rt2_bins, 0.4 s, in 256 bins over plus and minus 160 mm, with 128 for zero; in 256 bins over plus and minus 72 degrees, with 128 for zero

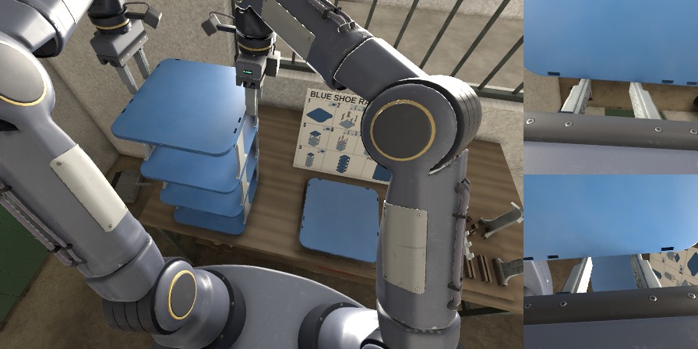R 470 131 452, -4 4 -100, 100 -1 -4, 50. L 470 406 455, -4 -2 -100, -100 0 4, 50. Base. Camera 41 17 834, 53 12 -84, 22 -98 0

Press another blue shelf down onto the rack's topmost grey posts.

0 128 128 121 128 128 128 140 128 127 121 128 128 128 140 128 128 128
